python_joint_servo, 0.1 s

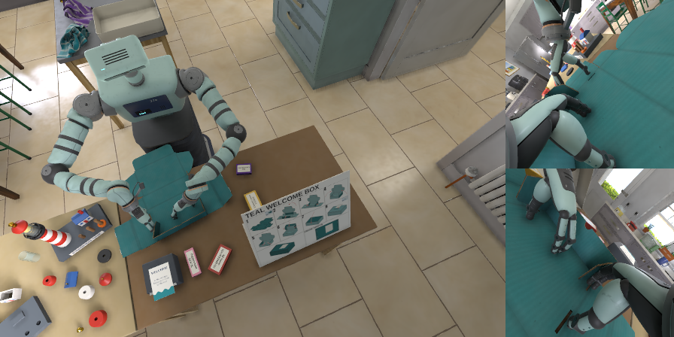R joints 76 55 -60 103 70 -73 68, 606 -119 805, 4 1 -100, 93 36 4, 57, tips 13 4 105, 18 74 105, 4 74 105. L joints 78 40 -55 81 106 -69 -7, 595 27 794, 2 -2 -100, -25 97 -2, 76, tips 12 5 104, 17 -83 106, 4 -85 105. Torso joints 135. Base. Camera 1029 251 1878, -44 10 -89, 29 96 -4
right.servo_j([1.332, 0.963, -1.047, 1.804, 1.219, -1.279, 1.192])
right.gripper.move(0.057)
right.move_thumb(0.013, 0.004, 0.105)
right.move_index(0.018, 0.074, 0.105)
right.move_middle(0.004, 0.074, 0.105)
left.servo_j([1.369, 0.698, -0.961, 1.418, 1.842, -1.211, -0.128])
left.gripper.move(0.076)
left.move_thumb(0.012, 0.005, 0.104)
left.move_index(0.017, -0.083, 0.106)
left.move_middle(0.004, -0.085, 0.105)
torso.move(0.135)
base.move(0.000, 0.000, 0.000)

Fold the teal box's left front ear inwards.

right.servo_j([1.329, 0.886, -1.055, 1.794, 1.087, -1.260, 1.259])
right.gripper.move(0.058)
right.move_middle(0.004, 0.075, 0.105)
left.servo_j([1.355, 0.688, -0.964, 1.399, 1.840, -1.207, -0.152])
left.gripper.move(0.081)
left.move_thumb(0.012, 0.007, 0.104)
left.move_middle(0.003, -0.090, 0.106)
torso.move(0.134)
